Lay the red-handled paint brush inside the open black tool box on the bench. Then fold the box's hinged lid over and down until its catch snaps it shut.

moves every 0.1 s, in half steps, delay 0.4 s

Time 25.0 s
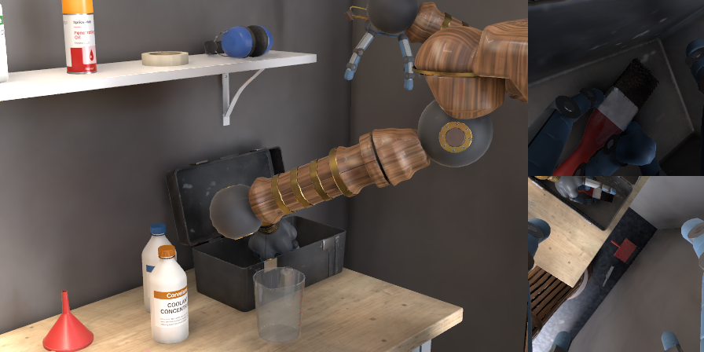C515 R579563753485599503581511557195t500390679i609500679m500609679r391500679e570514651 L511694739519582554529443577069t500615678i534499688m500526614r468499687e488610600

Li508499499r492499499
Li508499499r495499499
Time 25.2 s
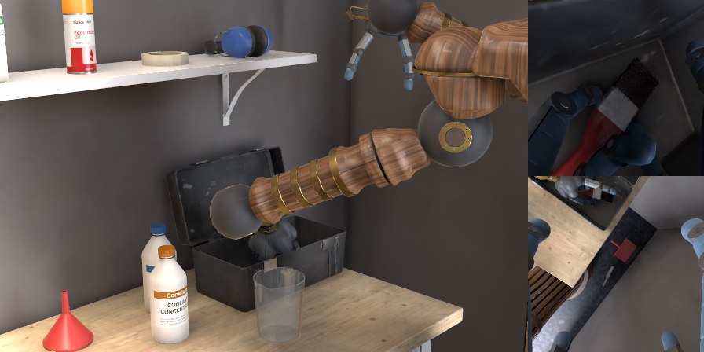C515 R579563753485599503581511557195t500390679i609500679m500609679r391500679e570515651 L511694739519582554529443577069t500615678i539501688m500526614r463501687e488610600

Li504499498r500500498
Li501499498r502500498
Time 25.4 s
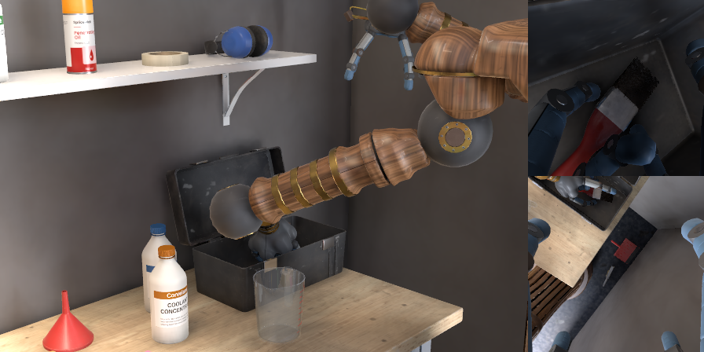C515 R579563753485599503581511557195t500390679i609500679m500609679r391500679e570515651 L511694739519582554529443577069t500615678i544501687m500526614r458501686e488610600

Li497500497r504500497
Li495500497r504500497
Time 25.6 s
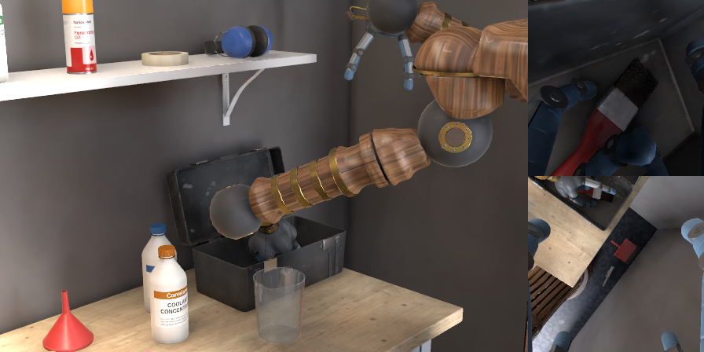C515 R579563753485599503581511557195t500390679i609500679m500609679r391500679e570515651 L511694739519582554529443577069t500615678i548501687m500526614r454500686e488610600

Li494500497r504500497
L503494498t500487504i516500497m500488524r482500498
